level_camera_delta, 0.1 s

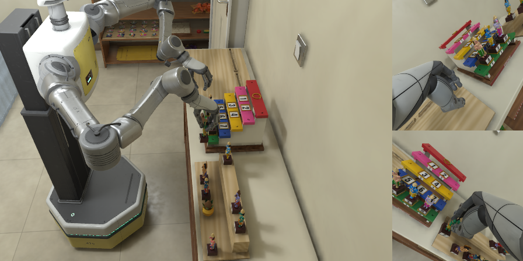R 45 851 941, -4 100 -6, 100 4 7, 6, tips 17 38 134, 25 60 136, 6 62 136, -11 55 131. L 34 943 1312, 20 98 -7, -92 21 34, 27, tips 15 -29 134, 25 -72 135, 6 -73 135, -11 -73 131. Base. Camera 1045, 1 68 73, 100 -1 0

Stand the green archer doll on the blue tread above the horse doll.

R539464525496499503494t501513495i499492497m500495498r500501500 L501500500500500500499t500501500i500501500m500501500 B500500500
